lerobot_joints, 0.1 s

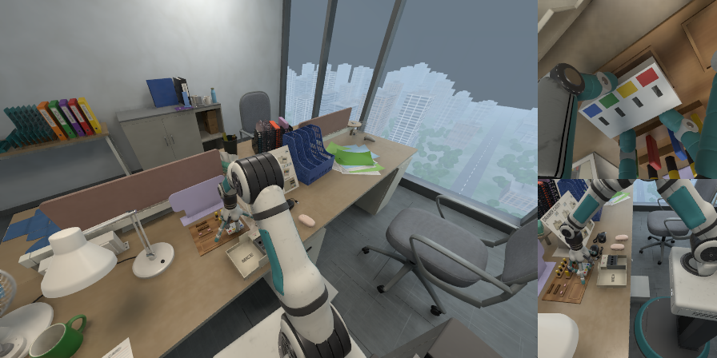R joints 2 38 97 0 45 -6, 623 -19 799, 0 0 -100, 100 6 0, 59, tips 0 -28 147, 108 -35 133, 24 35 146, -24 34 147, -113 -37 129. Torso joints 589. Base. Camera 18 141 1550, 68 -42 -60, -52 -85 0
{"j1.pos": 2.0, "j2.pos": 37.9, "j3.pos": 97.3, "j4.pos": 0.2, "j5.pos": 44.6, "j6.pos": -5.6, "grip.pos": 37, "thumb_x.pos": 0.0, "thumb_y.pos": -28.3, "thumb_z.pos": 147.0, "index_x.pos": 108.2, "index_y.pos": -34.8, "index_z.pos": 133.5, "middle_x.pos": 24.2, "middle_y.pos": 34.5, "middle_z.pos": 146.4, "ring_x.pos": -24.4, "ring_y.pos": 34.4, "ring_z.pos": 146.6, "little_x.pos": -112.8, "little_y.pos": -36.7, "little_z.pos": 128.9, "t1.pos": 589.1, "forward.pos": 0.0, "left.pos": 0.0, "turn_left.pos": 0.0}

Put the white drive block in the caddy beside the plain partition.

{"j1.pos": 2.4, "j2.pos": 33.1, "j3.pos": 98.2, "j4.pos": 0.1, "j5.pos": 48.6, "j6.pos": -5.9, "grip.pos": 28, "thumb_x.pos": 0.0, "thumb_y.pos": -20.3, "thumb_z.pos": 143.0, "index_x.pos": 109.3, "index_y.pos": -34.9, "index_z.pos": 133.4, "middle_x.pos": 26.1, "middle_y.pos": 32.5, "middle_z.pos": 144.4, "ring_x.pos": -24.4, "ring_y.pos": 31.4, "ring_z.pos": 145.6, "little_x.pos": -112.6, "little_y.pos": -36.7, "little_z.pos": 129.2, "t1.pos": 589.1, "forward.pos": -0.1, "left.pos": -0.1, "turn_left.pos": 0.0}
